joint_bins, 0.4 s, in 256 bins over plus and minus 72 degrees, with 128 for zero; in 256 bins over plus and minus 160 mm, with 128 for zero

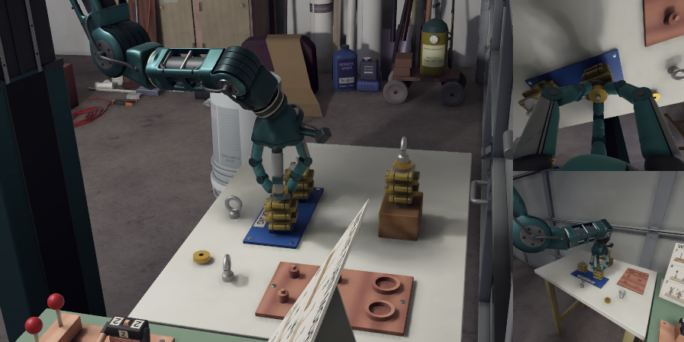R joints 6 18 77 35 -77 117, 522 18 92, -1 0 -100, -58 -82 0, 23, tips 0 -20 152, 16 9 152, -18 10 152. Torso joints 809. Base. Camera 1071 -977 647, -47 78 -42, 87 49 -5

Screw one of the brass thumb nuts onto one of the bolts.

118 120 140 86 154 205 15 128 128 128 128 128 128 129 128 127 128 128 128 128
